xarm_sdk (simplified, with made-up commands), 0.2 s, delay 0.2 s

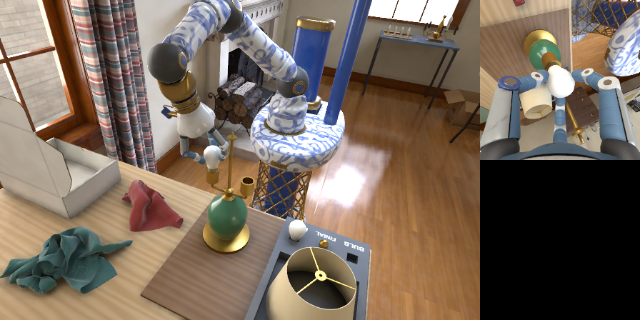R 503 -79 291, -29 24 -93, -71 59 38, 42, tips 0 -28 146, 25 15 146, -25 15 146. Base. Camera 1039 202 704, -76 -29 -58, -40 91 7
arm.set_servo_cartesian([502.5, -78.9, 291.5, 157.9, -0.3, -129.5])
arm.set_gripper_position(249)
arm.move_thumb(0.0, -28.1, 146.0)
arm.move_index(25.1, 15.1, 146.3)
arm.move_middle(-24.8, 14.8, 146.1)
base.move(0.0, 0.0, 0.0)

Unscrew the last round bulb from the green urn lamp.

arm.set_servo_cartesian([502.7, -78.6, 292.5, 158.0, -0.3, -132.0])
arm.set_gripper_position(268)
arm.move_thumb(0.0, -29.1, 146.1)
arm.move_index(26.2, 16.0, 146.3)
arm.move_middle(-26.4, 16.0, 146.3)
base.move(0.1, 0.0, 0.0)
